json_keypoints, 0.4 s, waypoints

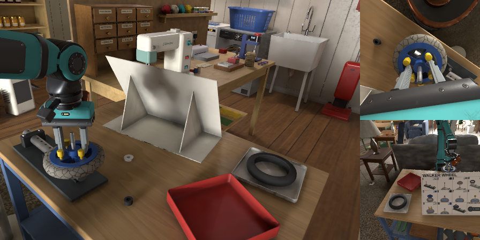R 382 247 112, 0 -1 -100, -93 37 0, 45. Camera 337 -352 488, 45 77 -45, 88 -47 7
{"arm": {"points": [382.1, 248.0, 232.0, 411.8, 235.3, 112.0, 351.7, 259.3, 112.0]}}

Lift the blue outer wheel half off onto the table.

{"arm": {"points": [382.3, 248.1, 229.8, 412.3, 235.5, 109.9, 352.1, 259.5, 109.8]}}
